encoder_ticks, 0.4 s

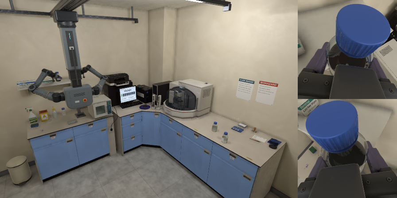R joints 108 44 -63 97 -70 -1 111, 603 -122 1548, 67 54 -50, 62 -78 0, 72. L joints 107 45 -61 97 -72 -1 110, 603 134 1549, 68 -54 -51, -62 -79 1, 73. Torso joints 580. Base. Camera -2218 378 2124, 77 -53 -35, -56 -83 0
3272,2551,1336,3154,1247,2037,3307,72,3261,2559,1356,3149,1231,2038,3296,73,580,0,0,2048

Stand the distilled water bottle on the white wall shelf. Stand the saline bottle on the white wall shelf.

3283,2392,1271,2941,1301,1961,3254,62,3266,2439,1300,2943,1278,1967,3224,63,581,0,0,2048
